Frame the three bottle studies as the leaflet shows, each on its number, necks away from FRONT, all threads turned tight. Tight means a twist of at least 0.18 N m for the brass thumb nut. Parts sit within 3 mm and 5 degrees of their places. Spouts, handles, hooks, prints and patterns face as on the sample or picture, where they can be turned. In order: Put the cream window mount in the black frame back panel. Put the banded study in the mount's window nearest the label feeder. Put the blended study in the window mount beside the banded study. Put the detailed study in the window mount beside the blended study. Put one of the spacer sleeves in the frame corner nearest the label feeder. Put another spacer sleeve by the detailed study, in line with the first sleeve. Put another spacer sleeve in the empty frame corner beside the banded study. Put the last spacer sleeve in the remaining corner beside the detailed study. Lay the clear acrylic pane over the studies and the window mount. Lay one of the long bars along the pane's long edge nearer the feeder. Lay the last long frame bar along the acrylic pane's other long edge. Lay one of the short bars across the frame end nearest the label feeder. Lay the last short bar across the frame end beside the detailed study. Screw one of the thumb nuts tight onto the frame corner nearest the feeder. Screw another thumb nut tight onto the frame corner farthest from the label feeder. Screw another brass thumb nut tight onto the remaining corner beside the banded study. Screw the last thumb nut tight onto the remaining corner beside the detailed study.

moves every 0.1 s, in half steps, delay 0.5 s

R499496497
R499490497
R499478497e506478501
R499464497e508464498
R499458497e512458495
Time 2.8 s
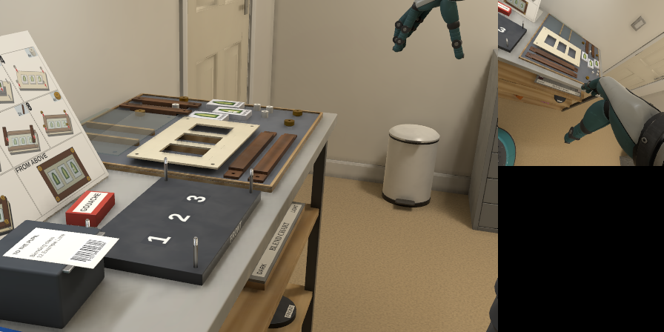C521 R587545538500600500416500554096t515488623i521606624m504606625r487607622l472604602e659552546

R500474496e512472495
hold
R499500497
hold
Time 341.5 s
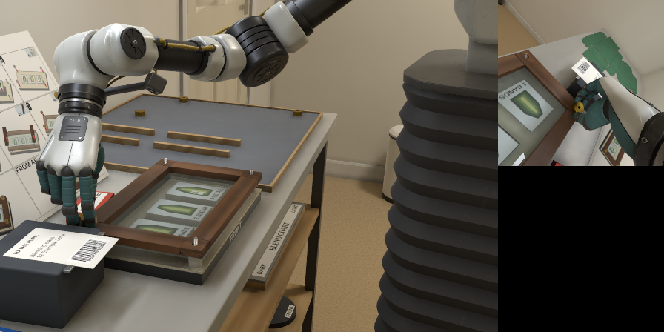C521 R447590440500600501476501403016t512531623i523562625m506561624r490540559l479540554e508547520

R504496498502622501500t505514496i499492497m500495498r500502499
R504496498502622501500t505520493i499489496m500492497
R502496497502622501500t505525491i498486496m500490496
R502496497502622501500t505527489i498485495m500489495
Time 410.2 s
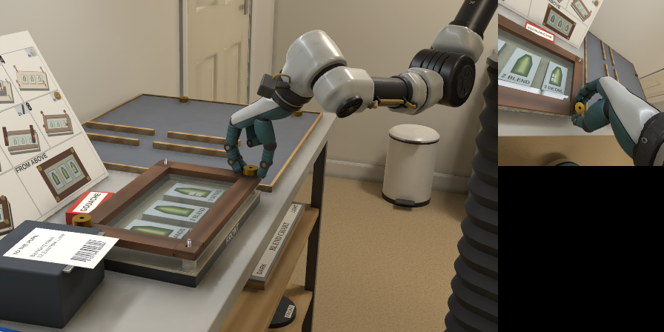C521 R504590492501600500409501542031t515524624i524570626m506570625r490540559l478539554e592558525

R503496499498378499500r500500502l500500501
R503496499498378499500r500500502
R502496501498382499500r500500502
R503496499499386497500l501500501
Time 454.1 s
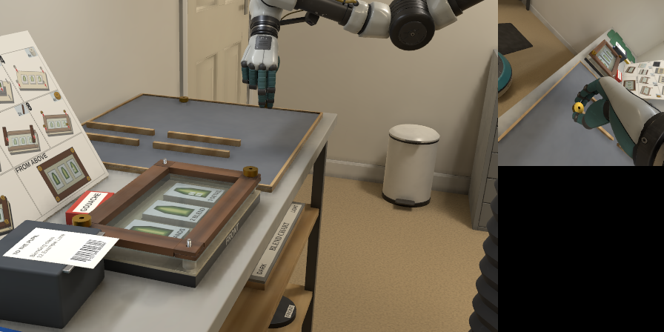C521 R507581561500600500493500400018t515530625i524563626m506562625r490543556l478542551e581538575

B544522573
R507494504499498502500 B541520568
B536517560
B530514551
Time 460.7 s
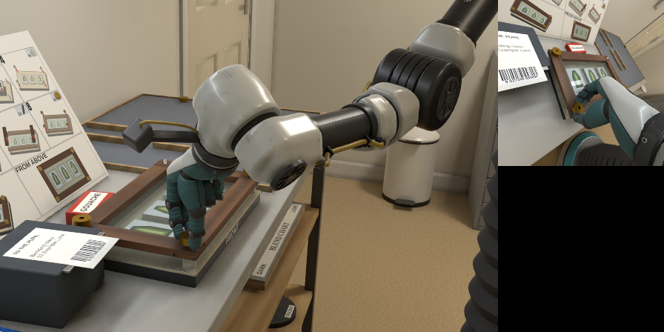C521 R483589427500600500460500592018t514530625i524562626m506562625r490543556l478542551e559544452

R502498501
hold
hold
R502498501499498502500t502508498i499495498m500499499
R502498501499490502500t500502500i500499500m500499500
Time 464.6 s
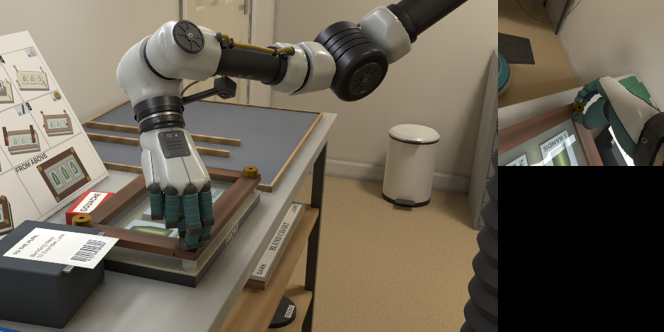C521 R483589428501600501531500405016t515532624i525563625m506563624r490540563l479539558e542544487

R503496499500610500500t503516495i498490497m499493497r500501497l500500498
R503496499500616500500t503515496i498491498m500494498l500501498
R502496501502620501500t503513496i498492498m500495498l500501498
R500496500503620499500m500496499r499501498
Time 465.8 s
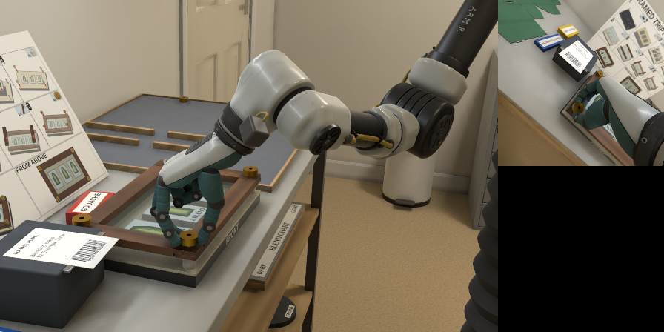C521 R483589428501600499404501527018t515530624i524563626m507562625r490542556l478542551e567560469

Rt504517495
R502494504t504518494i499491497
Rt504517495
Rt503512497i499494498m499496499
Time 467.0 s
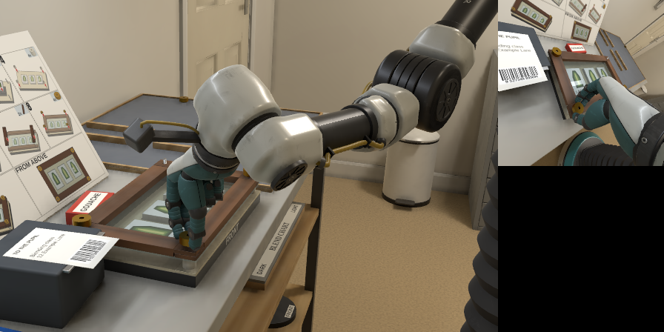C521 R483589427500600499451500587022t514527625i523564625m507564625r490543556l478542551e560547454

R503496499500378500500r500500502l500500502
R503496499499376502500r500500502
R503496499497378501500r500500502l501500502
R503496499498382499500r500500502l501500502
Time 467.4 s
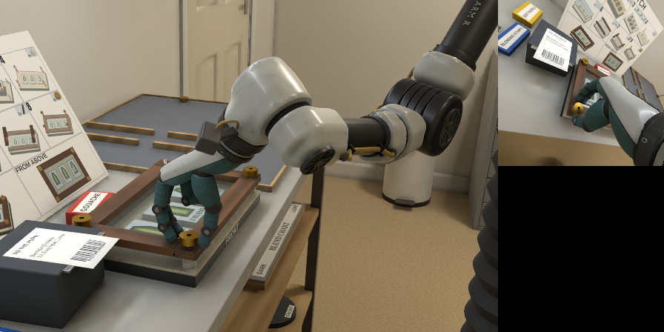C521 R483589428501600500405501530032t515523624i523570625m507570625r490541560l478540555e567560471

R503496499498386499500r500500502
R503496499499390497500l500500502
R502496501499394497500r500499501
R500496500498398499500
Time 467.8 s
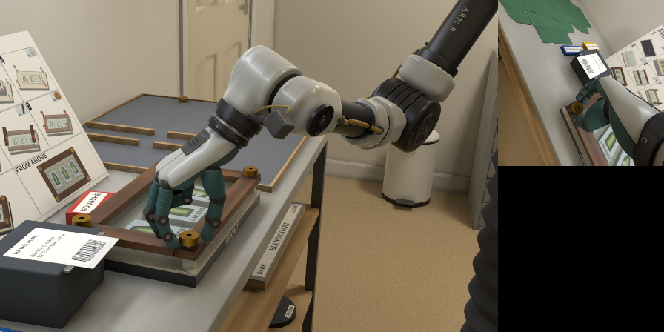C521 R483589428500600501413500450032t515523624i524570626m507570625r490541564l478540557e562562491

R500496500498398499500
R501494498499402497500
R503494499499410497500
R505494499498440499500
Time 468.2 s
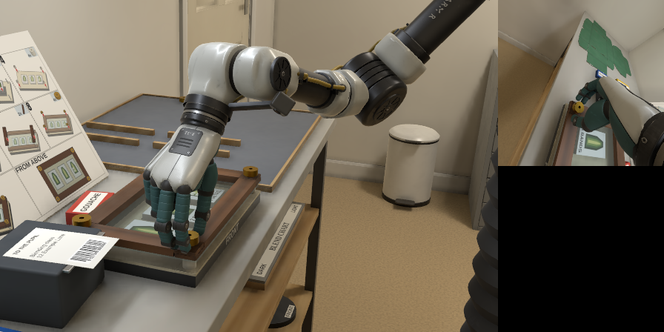C521 R483589428500600501471501404032t515523624i524570626m507570625r490541566l478539559e551553499

hold
hold
hold
hold
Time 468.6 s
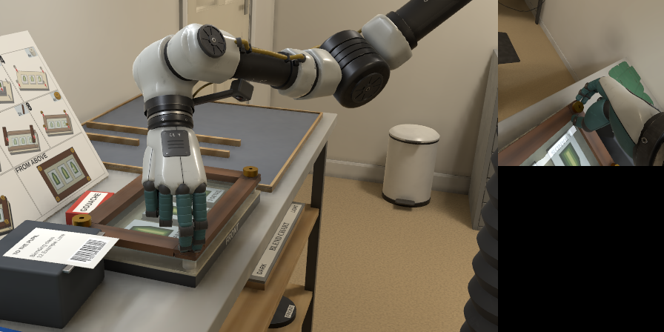C521 R483589428500600501535501406032t515523624i524570626m507570625r490540566l478539560e542543485

Rt500505500i500494500m500495500
R503498499500502500500
Rt500505500i500494500m500495500
R504496500500504500500t500505500i500496500m500496500
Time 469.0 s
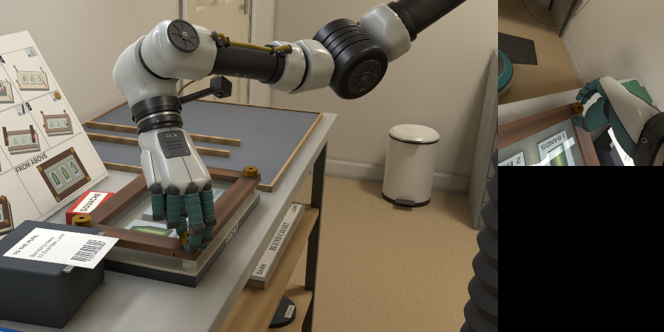C521 R483589428500600500546500411032t515523624i524570626m507570625r490540566l478539560e540540482

R503496502500510500500t501511497i499494498m499495498r500500499l501500499
R503496502502520501500t502525490i498487495m499489494r500500497l501500497
R502496501502550501500t504532486i498484494m499486493
R502496501501580503500t504527489i498485495m500488495r500500497
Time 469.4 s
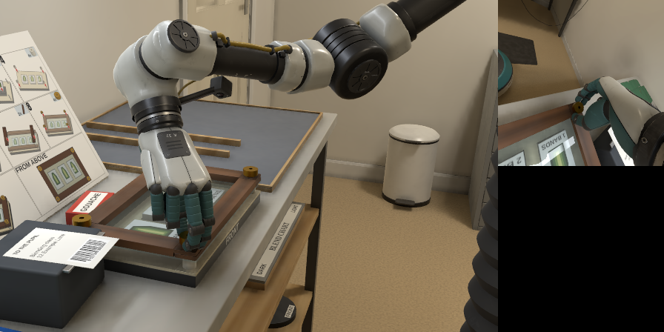C521 R483589428501600500545500411022t515528624i524565626m507565625r490540566l478539560e540540482

R503494502499598502500t505527489i498484495m500487495r500500497l500500498
R504494500499604502500t504525490i497485495m499488495l500500498
R503496499498606499500t504522492i497487496m499489496r500500497l501501498
R503496499500608500500t504518494i497489496m499491496r500500497l501501498
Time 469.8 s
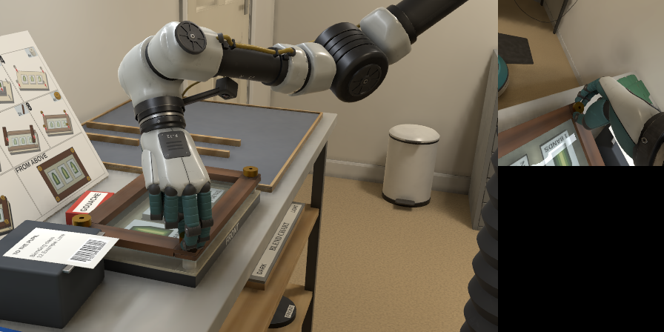C521 R483590428500600501531501405016t514532624i524563625m506562624r490540563l479539557e542544487

R503496499500612500500t503514496i498491497m500494498l500501498
R503496499500616500500t503512496i499492497m500495498r500501498l500500498
R503496499502620501500t502511497i499493498r500501498l500500498
R503496499502620501500i499492498m500496498l500501498
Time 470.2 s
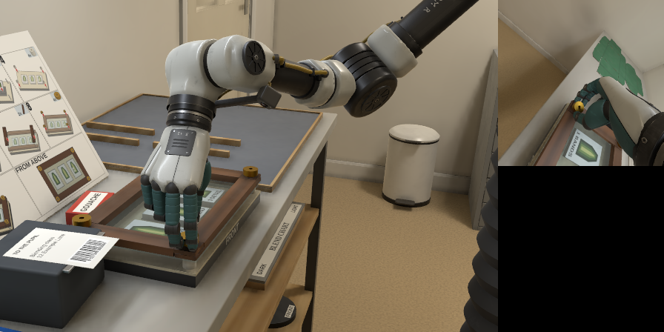C521 R483589428500600501464501407016t514532624i524563625m506562625r490540560l479540555e551554499

R503496499503620499500t502516495i498490497m500494497r499501499
R502496501503620499500t503519494i498489497m500493497
R502496501503620499500t503520494m500492498r499502499
R502496501503620499500
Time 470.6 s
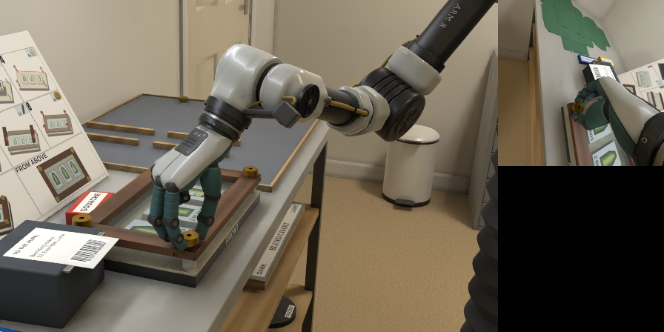C521 R483589428501600499409500458018t515530624i524563625m506562625r490541558l479540552e563562490

R502494501503618499500m499493498
R502494501503612499500t504517495i498491498m499495498
R502494501503588499500t504514496i499493498m500496498
R503494502501546498500t504512497i499494498m500497499
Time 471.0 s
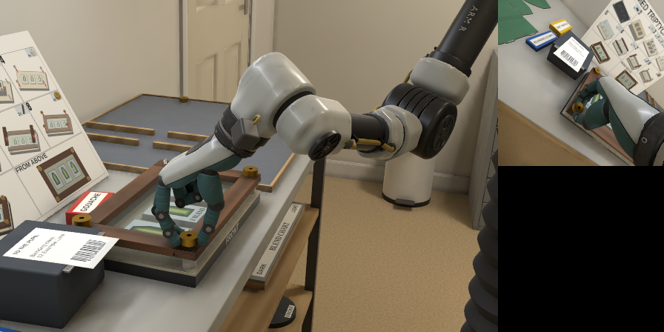C521 R483590428500600499407501536017t515530624i524562625m507561625r490542556l478542551e567560469

Rt504510498i499495498m500498499
Rt504508498i499496498m500498499
Ri499496499m500499499
Rt502506498i500497499
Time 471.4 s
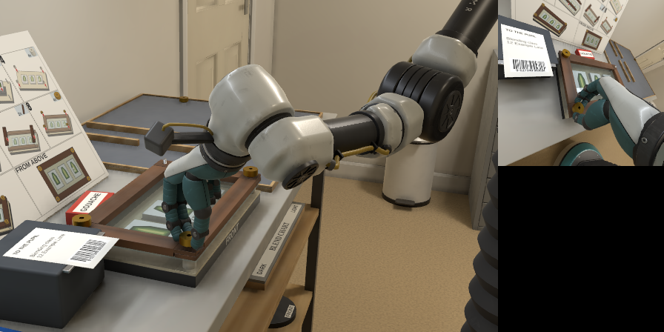C521 R483589427499600500454500589017t514530624i523562626m506561625r490543556l478542551e560546453

Rt500502500i500499500m500499500
R502496501500492500500t500499500i500501500m500501500
R502496501500458500500t500497500i500503500m500503500
R502496501500422500500t500495500i500505500m500505500
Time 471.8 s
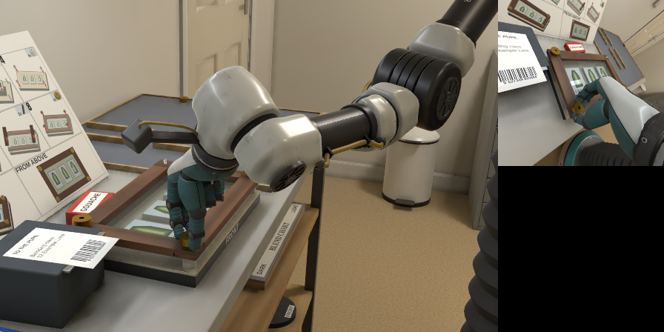C521 R483589428500600500460500592019t515529624i524563625m506562625r490543556l478542551e559544452

R503498502500394500500t500495500i500506500m500508500r500500503l500499504
R504496500499382502500t500498500m500505500r500499504l500499503
R504498500499378502500i500502500r500498507l501498506
R503496499500376500500r500499504l500499503
R502496501500376500500r500501503l500500503
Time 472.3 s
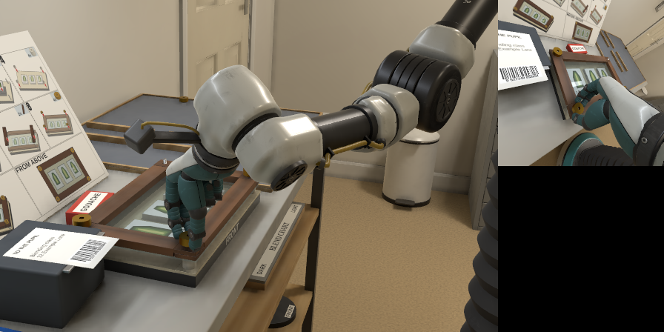C521 R483589428501600500438500579025t515525625i524566625m506565625r490543556l478542551e562550457

R503496499498378499500r500500502l500500502
R503498499498380499500r500500502
R503496499498384499500
R503496499498388499500r500499501l501500501
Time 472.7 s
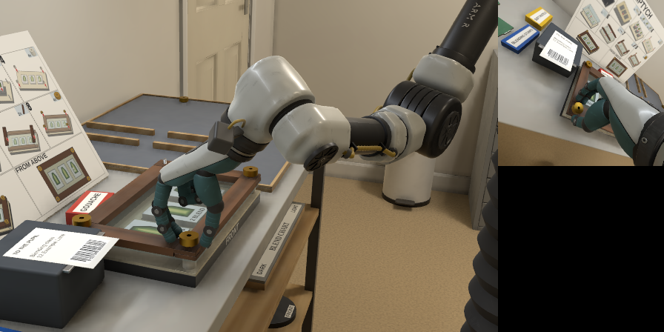C521 R483589428500600500402500520032t515523625i524570626m506570625r490541562l478540556e567562476

R503496499498390499500r500499501
R501496498498394499500
R500494500498396499500r500500501
R502494501499398497500
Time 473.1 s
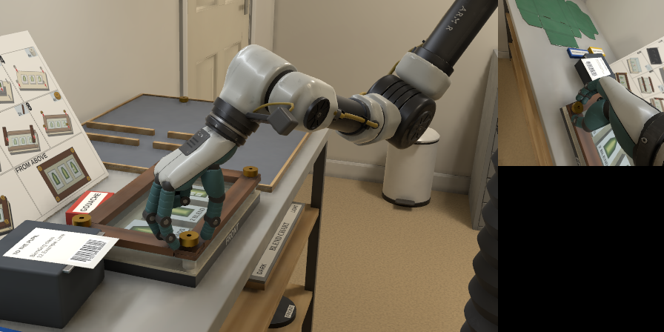C521 R483589428500600501419501442032t515523625i524570626m506570625r490541564l478539558e559560495

R502496501499402497500
R503496499498410499500
R504494498498440499500
hold
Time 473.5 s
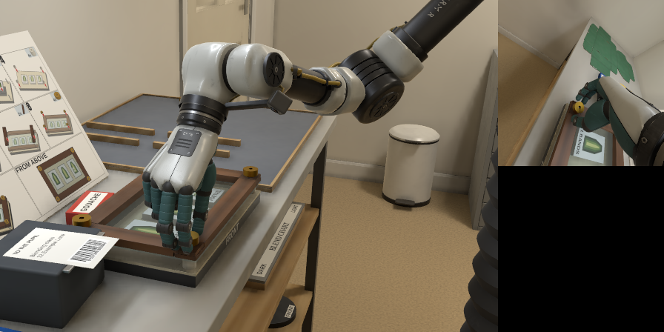C521 R483590428499600501479501402032t515523625i524570626m506570625r490540565l479539559e548551497

hold
R505496503
hold
hold
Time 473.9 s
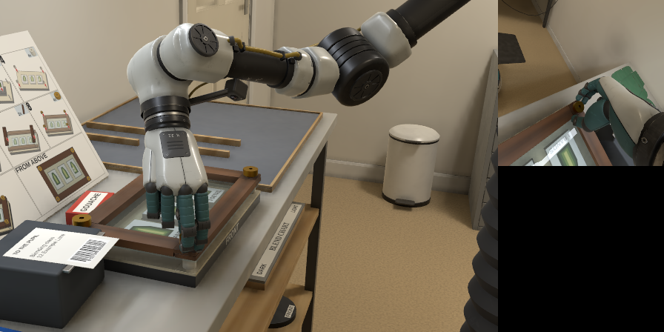C521 R483590428500600500541500409032t515523625i524570626m506570625r490540566l479540559e540541482

Rt500506500i500494500m500496500
hold
R503496499499502502500t500505500i500494500m500496500
R503496502499504502500t500504500m500496500
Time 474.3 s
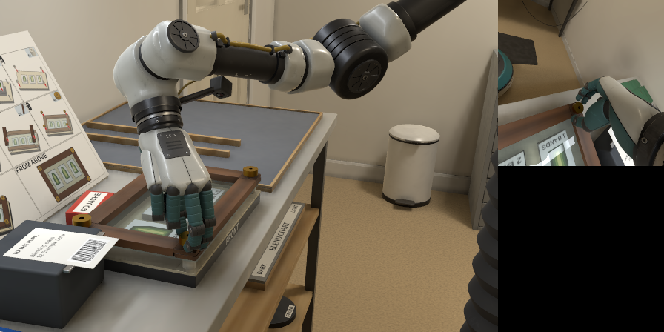C521 R483589428500600500546500411032t515523625i524570626m506570625r490540566l479540559e540540482

R503496502500510500500t501508498i499496499m500497499
R502498501500520500500t503524492i498488496m500491496r500500497l500500498
R502498501502550501500t505535484i497481493m499485493
R503496502502580501500t504528488i498484494m499489495r500500497l501500497
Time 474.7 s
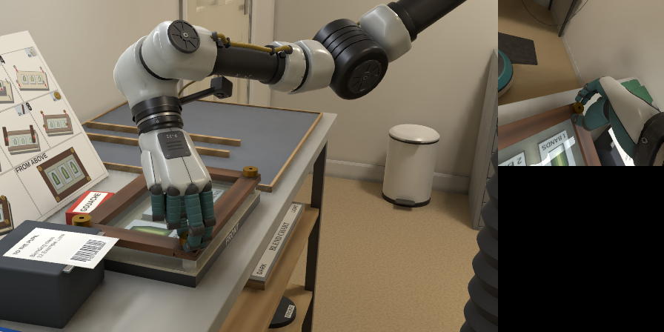C521 R483589427500600500545500411023t515528625i524565626m506566625r490540566l479540559e540540482

R504496500500600500500t504527489i497483494m500489496r500500497
R504496500497602501500t504525490i497484494m500490496l501501498
R503496499499606502500t504522492i498486496m500491497r500500497l500500498
R503496499500606500500t504519493i498488496m500493497l500500498
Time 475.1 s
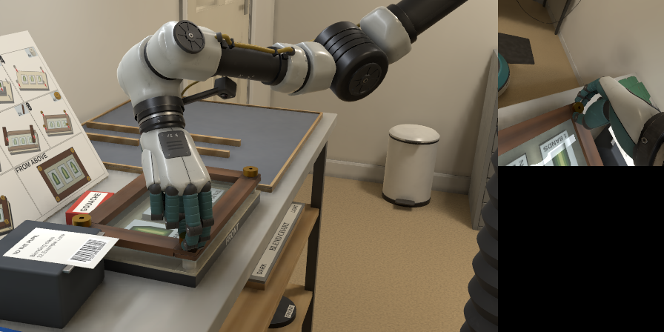C521 R483590428500600501531501405016t514532624i524564625m506562624r490540564l479540558e542544487

R503496499500610500500t504515495i498490497m500494498r500501497l500500498
R501496498500614500500t503513496i498491497m500496498l500501498
R501496498502620501500t503511497i499492498m500497499r500501497l500501498
R501496498503620499500i499491497r500501498l500501498
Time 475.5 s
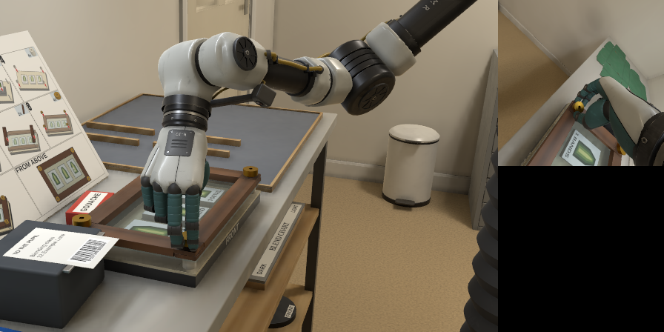C521 R483590428500600500464500407016t514532624i524564625m506563624r490540561l479540555e552554500

R502496501503620499500t503514496m500496499
R502496501503622499500t503515495i498491497r500501499l500501499
R502496501502620501500t503516495r499501499
R501496498502622501500
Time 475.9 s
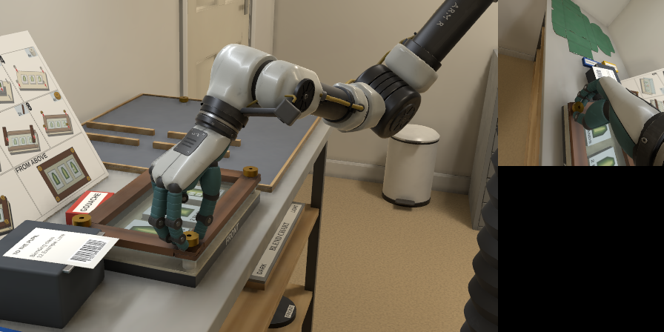C521 R483589428501600499414500449017t514531624i524563626m506563624r490541558l478541553e563562490

R502496501503618499500t503518494i498490497m499496498
R502496501501612498500t504519494m499495498r500501500
R502494501501586498500m500495498
R502494504501548498500t505520494i498490497
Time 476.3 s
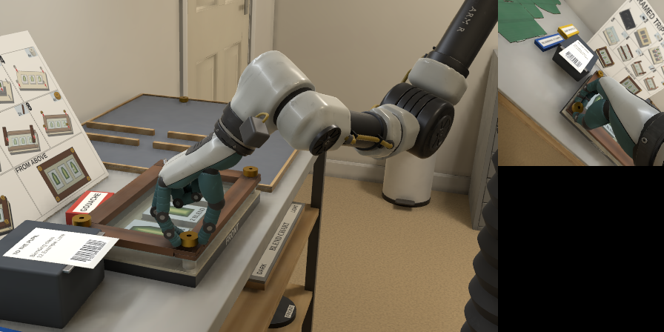C521 R483590428501600499404501527017t515530624i524563625m506562624r490542556l478542551e567560469

R502494504
hold
Rt505518494
Rt504513496i499492498m500497499
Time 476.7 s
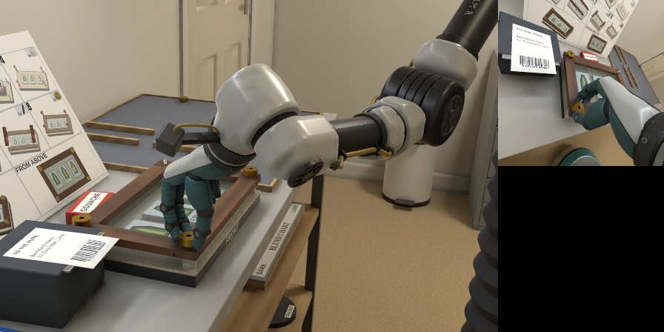C521 R483590427500600499449501586017t513530624i524563625m506562624r490543556l478542551e560546453

R501494503500498500500t501505499i500497499m500499500
R501496503500490500500t500499500i500501500m500501500
R502496501501456498500t500497500i500503500m500503500
R502496501501422498500t500496500i500505500m500505500
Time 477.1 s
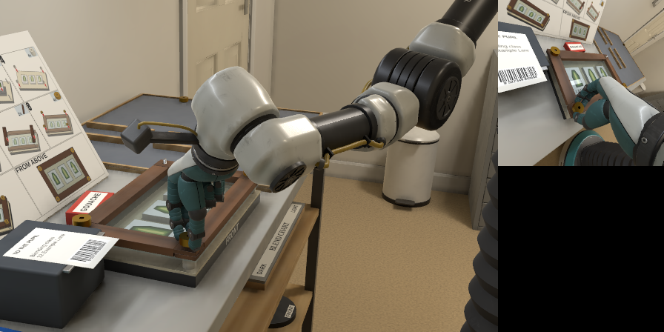C521 R483590427500600499461500592017t514530624i524563625m506562624r490543556l478542551e559544452

R503498502500394500500t501495500i500506500m500507500r500498503l501498502
R503496502500384500500r500499503l500499503
R503496502500376500500t501498500m500502501r500498506l501498505
R503496499500376500500r500500504l500499503
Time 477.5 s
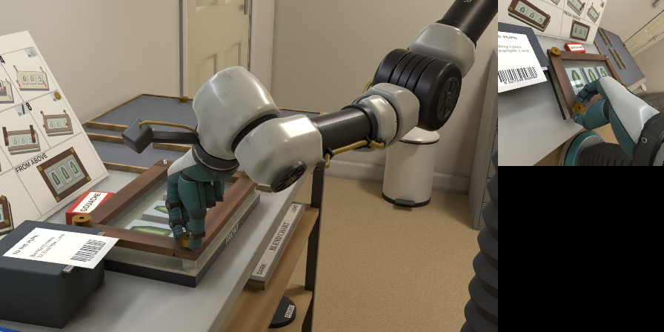C521 R483589427499600499457500590020t514528624i524564626m506563624r490543556l478542551e560547454

R503498499500378500500r500500503l501498503
R503496499498378499500t500501500r500500502l501499503
R503496499498380499500r500500502
R503496499498382499500r500500502
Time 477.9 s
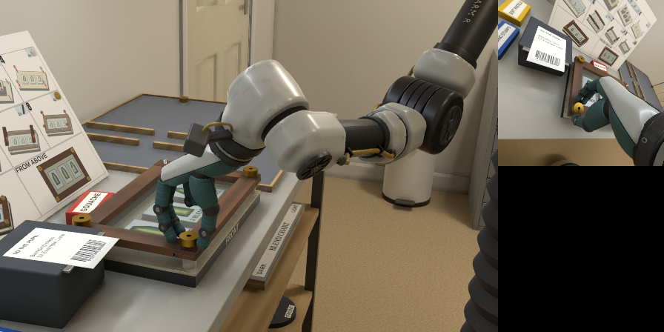C521 R483589428501600500408500540032t515523624i524570626m506570625r490542559l478541553e567560470

R503496499498386499500r500500502l500500501
R502496501498388499500
R502496501497394498500r500499501
R503494499497396498500r500499501
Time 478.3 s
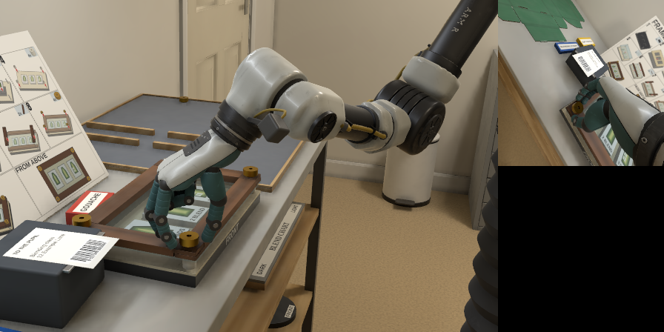C521 R483589428500600501413501451031t515524624i524570626m506570625r490541564l479539558e562562491

R501494498499400497500
R501494498501402498500
R503494499500410500500
R504494500498440499500
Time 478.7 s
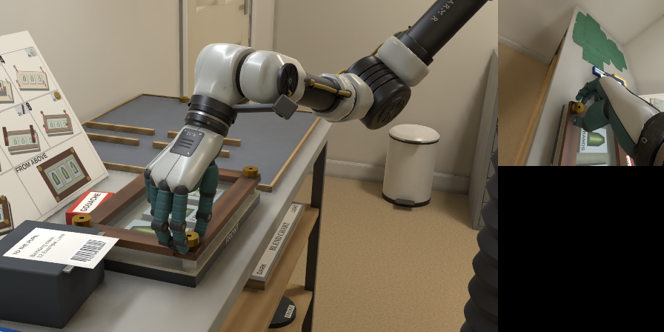C521 R483590428499600501463501407031t515524624i524570626m506570625r490541565l479539559e551553499

R504494500
hold
hold
hold
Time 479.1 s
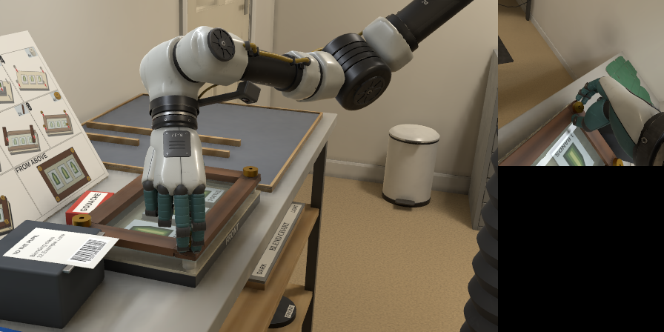C521 R483590428500600501535501406031t515524624i524570626m506569625r490540566l479539559e542543485

hold
Rt500505500i500494500m500495500
R504498500
R504498500500502500500t500505500i500494500m500494500
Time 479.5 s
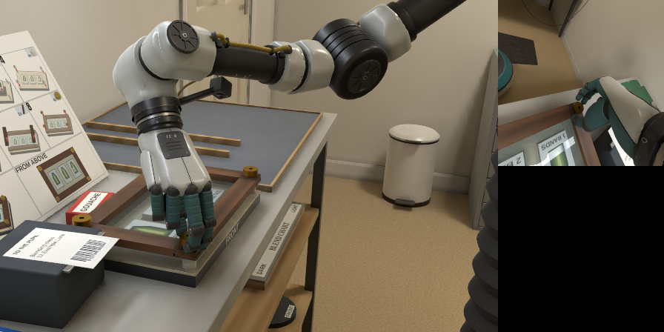C521 R483589428500600500546500411031t515524624i524570626m506569625r490540566l479539559e540540482

R503496502500504500500t500501500i500498500m500499500
R502496501500510500500t502516495i499492497m500492497r500500498l500501499
R502496501499520502500t504531487i497485494m499486493r500500497l501501498
R502496501501550503500t504534485i497482493m499483492r500500497l501501497
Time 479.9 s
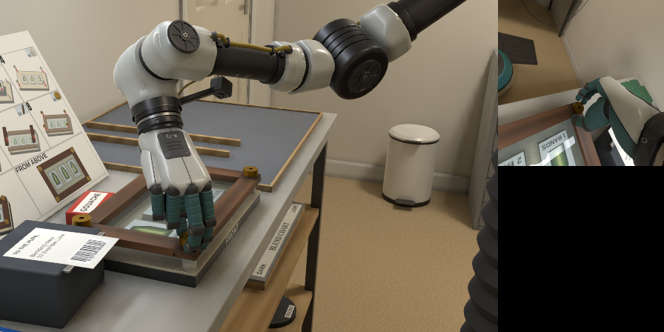C521 R483589428500600500546500411026t515526624i524567626m506567626r490540566l479539559e540540482

R503496502502580501500t503529488i497485495m499487494r500500497
R503494502500598500500t502521492i498487496m500491496r500500497l501500498
R504494500498604499500t503521493r500500497l500500498
R503496499499606502500t503520493r500500497l500500498
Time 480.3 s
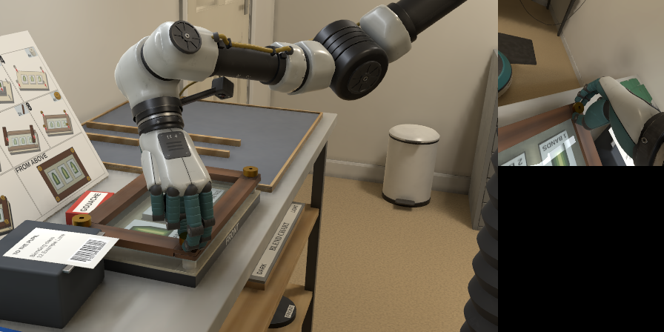C521 R483590428501600500541500409018t515530624i524563625m506563625r490540565l478539558e541542484

R503496499500608500500i498487496l500500498
R503496499500612500500t502516495i499490497m500493497r500501497l500501498
R503496499500614500500l500501498
R502496501502618501500
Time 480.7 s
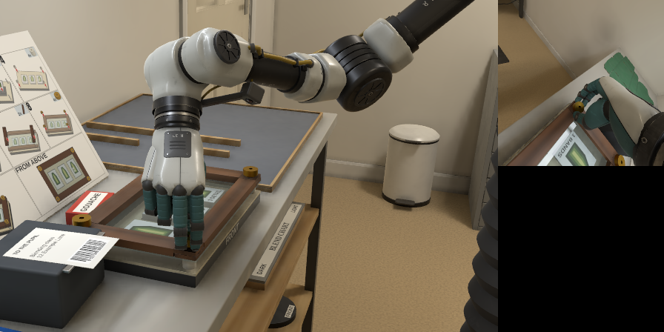C521 R483590428500600501490501401017t514532624i523564625m506562625r490540561l479540555e549552498

R502496501502622501500i498491497r500501499l500501499
R500496500503622499500
R500496500503620499500
R502496501503620499500t503516495m499494498r499501499
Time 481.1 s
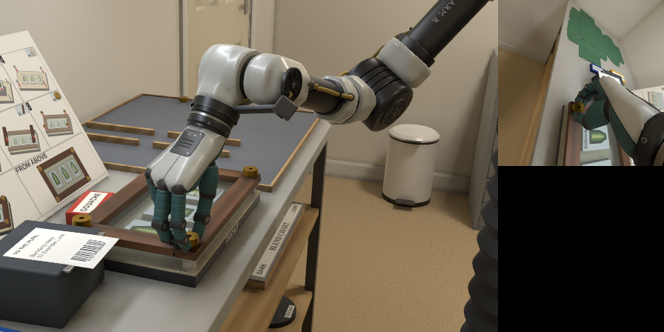C521 R483590428501600500426500433017t514531624i524563625m506562625r490541558l479540553e560561494

R502496501502620501500t504519493i498490497m499493497
R502494501503618499500t504520493r500501499
R502494501503612499500m500492497
R501494503503586499500t504522492i498488496
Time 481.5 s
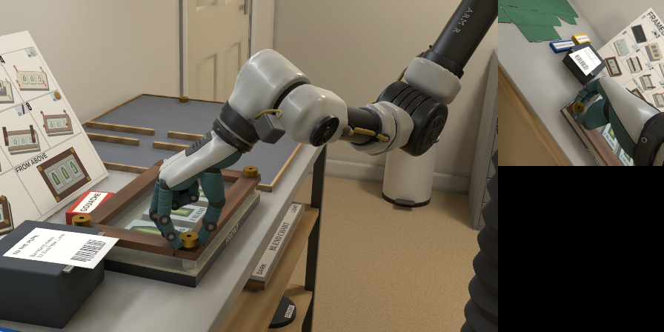C521 R483590428501600499400501508017t514530624i524563625m506562624r490542557l478541551e567562474

R502494504502548501500t504523492m500491497
hold
R502494504t504522492i498489496
Rt504520493i498490497m500493497
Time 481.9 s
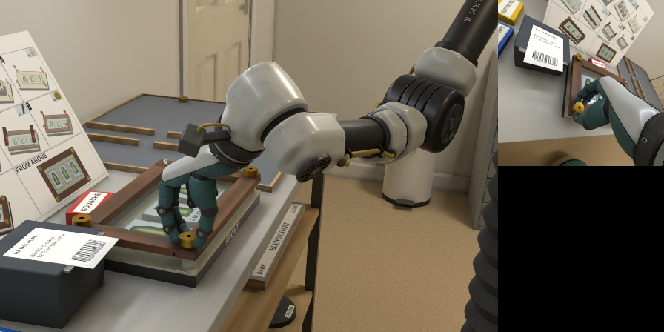C521 R483590427500600499435501576017t514531624i524563625m505562624r490542556l478542551e562550456

Rt503515496i499493498m500495498
R501494503500498500500t501505499i500497499m500498499
R501494503498490499500t500499500i500501500m500501500
R502496501498458499500t500497500i500503500m500503500
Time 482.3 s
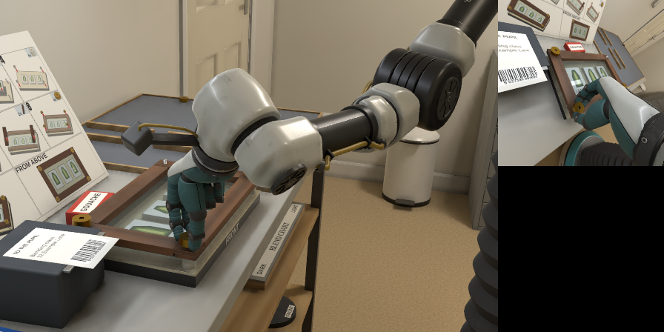C521 R483590427499600500461500592017t514530624i524563625m506561625r490543556l478542551e559544452

R502496501500422500500t500496500i500505500m500505500
R503498502500394500500t500495500i500506500m500507500r500500503l500499501
R503496502500382500500t500497500i500504500r500499504l501498505
R504496500500378500500t501499500r500498507l500499504
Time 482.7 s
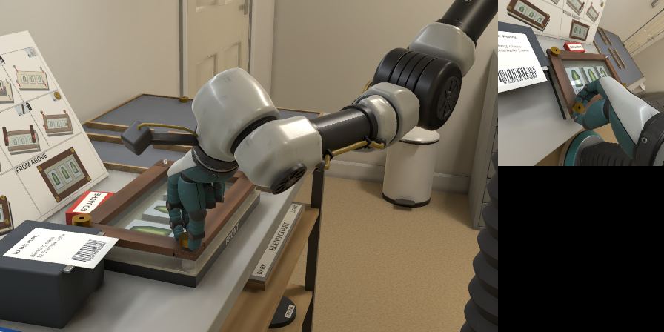C521 R483590427499600500460500592019t514529624i524563625m506562625r490543556l478542551e559545452

R504496500500378500500r500499504l500499503
R503498499500378500500r499501503l500500502
R503498499499378502500r500500502
R503496499497378501500r500500502l500500502
